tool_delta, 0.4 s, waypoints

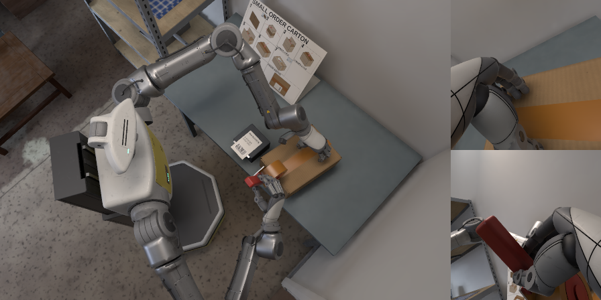R 38 1103 253, -47 11 88, 66 -62 43, 16, tips 15 31 134, 23 65 136, 6 62 134, -12 63 130. L 251 1244 395, 1 100 -3, -87 2 49, 78, tips 11 -4 134, 25 -97 136, 6 -98 135, -11 -98 131. Base. Camera 1374, -7 95 32, 100 7 0

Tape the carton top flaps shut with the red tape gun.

R521481488500500501485t507534487i499478491m499490496r500499500 L499501508502500500499t500498500i500500500m500501500r500500500 B500500500
